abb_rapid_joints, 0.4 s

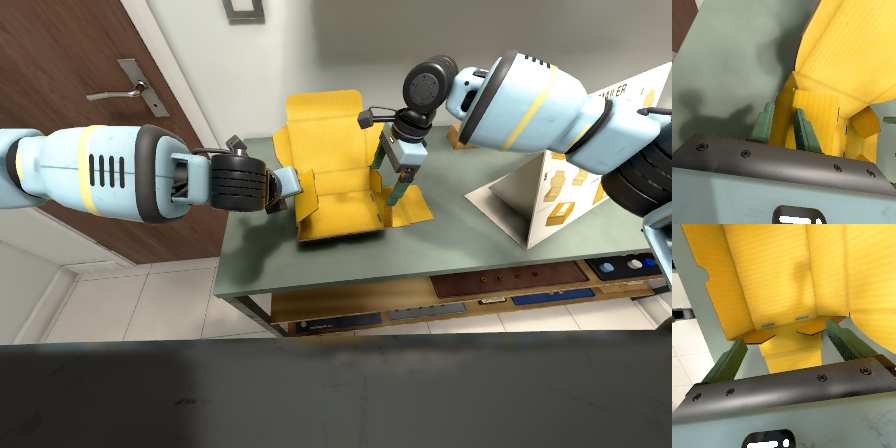R joints 114 31 -88 86 96 -83 -44, 555 -120 97, -3 19 -98, 99 16 0, 110. L joints 120 35 -106 121 44 -71 112, 537 106 87, 64 -10 -76, 16 -95 26, 28. Torso joints 414. Base. Head -1 55. Camera 182 -2 469, 57 -1 -82, -2 -100 0
T_ROB_R: MoveAbsJ [114.2,30.6,-88.1,86.1,96.2,-83.0,-43.9], vmax, fine, tool0;
T_ROB_R: g_MoveTo 109.9;
T_ROB_L: MoveAbsJ [120.2,35.5,-106.0,120.7,44.2,-70.9,112.2], vmax, fine, tool0;
T_ROB_L: g_MoveTo 28.2;
Set_torso [413.5];
Set_base [0.0,0.0,0.0];
Set_head [-1.2,55.4];

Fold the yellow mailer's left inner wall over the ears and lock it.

T_ROB_R: MoveAbsJ [114.4,31.4,-88.5,86.0,96.5,-82.9,-44.8], vmax, fine, tool0;
T_ROB_L: MoveAbsJ [120.0,35.3,-106.1,120.4,44.3,-70.9,112.1], vmax, fine, tool0;
Set_head [-1.3,55.3];
